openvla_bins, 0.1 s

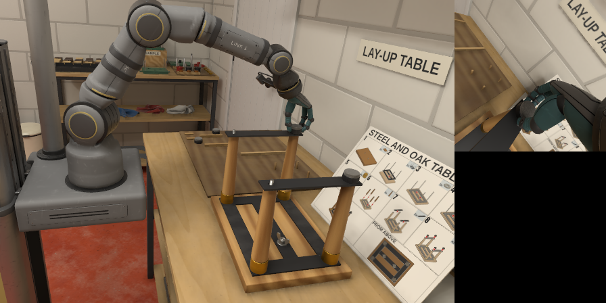R 193 -67 975, -10 92 39, 90 -8 43, 27, tips 12 19 104, 20 59 105, 4 59 104. Base. Camera 571, 9 -91 -40

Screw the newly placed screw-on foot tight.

129 128 128 126 164 143 40 128 124 130 129 131 129 128 130 129 128 128 128
